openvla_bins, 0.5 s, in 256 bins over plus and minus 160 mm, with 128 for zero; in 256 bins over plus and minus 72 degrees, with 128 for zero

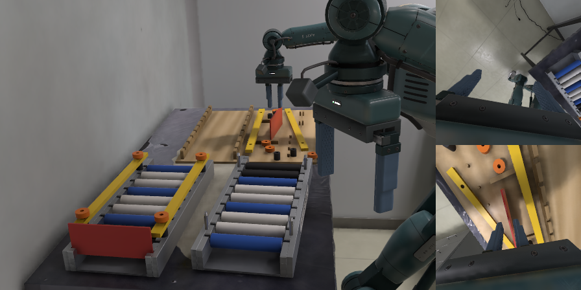R 186 -134 1714, 7 94 35, -95 -5 32, 22. L 167 46 655, 7 94 35, -37 -30 88, 110. Base. Camera 590, -6 -94 -35

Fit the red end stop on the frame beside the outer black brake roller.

129 130 132 127 127 128 52 128 128 128 128 128 128 255 128 128 128
